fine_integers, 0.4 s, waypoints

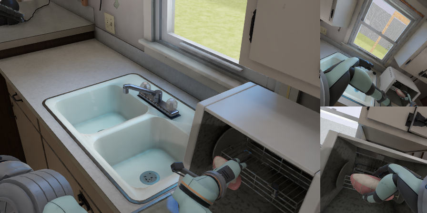R 394 -503 222, 68 5 -73, 54 -71 45, 43, tips 12 11 104, 18 67 105, 3 66 105. L 434 109 552, -21 -94 -27, -97 17 15, 81, tips 13 10 103, 18 -89 104, 3 -89 105. Camera -279 -526 811, 82 25 -52, 29 -96 1
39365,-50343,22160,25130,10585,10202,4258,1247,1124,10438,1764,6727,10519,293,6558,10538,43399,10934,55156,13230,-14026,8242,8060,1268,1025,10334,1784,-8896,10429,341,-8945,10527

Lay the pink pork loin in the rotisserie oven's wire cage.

48989,-58957,21381,26477,7319,9631,2802,1352,2488,10229,1693,5898,10420,334,6039,10346,43416,10950,55162,13223,-14031,8258,8060,1268,1025,10334,1784,-8896,10429,341,-8945,10527
